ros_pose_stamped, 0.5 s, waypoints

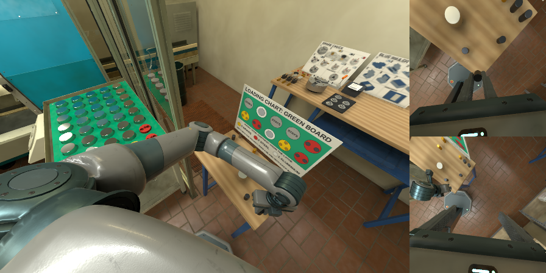R 333 -362 484, 0 0 -100, 0 -100 0, 128. L 354 -121 109, 1 0 -100, 29 -96 0, 23. Base. Head 25 50. Camera 125 28 763, 58 27 -77, 42 -91 0
right_pose: {position: {x: 0.3329, y: -0.3617, z: 0.4838}, orientation: {x: -1.000, y: 0.000, z: 0.000, w: 0.002}}
right_gripper: {position: 0.1280}
left_pose: {position: {x: 0.3536, y: -0.1206, z: 0.1093}, orientation: {x: 0.989, y: 0.149, z: 0.003, w: 0.002}}
left_gripper: {position: 0.0228}
base: {forward: 0.0000, left: 0.0000, turn_left: 0.000}
head: {pan: 0.437, tilt: 0.871}

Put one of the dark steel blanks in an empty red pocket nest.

right_pose: {position: {x: 0.3329, y: -0.3608, z: 0.4840}, orientation: {x: -1.000, y: 0.000, z: 0.000, w: 0.002}}
left_pose: {position: {x: 0.3979, y: 0.0753, z: 0.1250}, orientation: {x: 0.937, y: 0.349, z: 0.002, w: 0.003}}
left_gripper: {position: 0.0000}
base: {forward: -0.0002, left: -0.0001, turn_left: 0.000}
